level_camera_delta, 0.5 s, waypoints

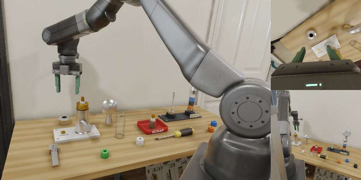R -272 248 810, 0 100 0, 100 0 -1, 70. Base. Camera 415, 2 26 96, 100 -8 0

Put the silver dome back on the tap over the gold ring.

R477568520501448500500 B501500500
